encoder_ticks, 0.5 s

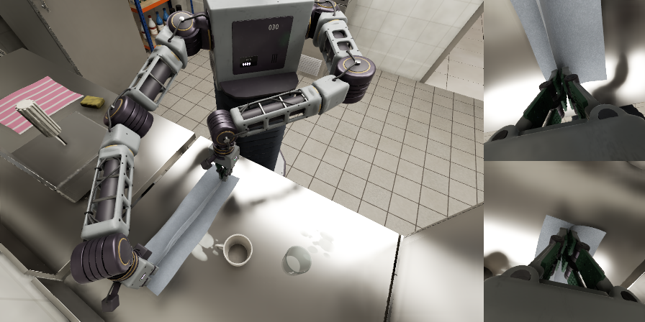R joints 66 40 -47 52 59 -98 45, 711 -483 48, 0 0 -100, -69 -73 0, 3. L joints 89 -6 -97 80 89 -83 43, 447 -212 48, 0 0 -100, -69 -72 0, 3. Torso joints 328. Camera 847 -264 705, -55 15 -82, 24 97 2
2796,2508,1512,2635,2720,934,2563,3,3058,1976,945,2963,3064,1107,2539,3,328

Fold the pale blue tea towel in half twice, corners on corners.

2806,2469,1504,2591,2702,960,2562,54,3045,2002,937,2963,3055,1115,2515,54,328
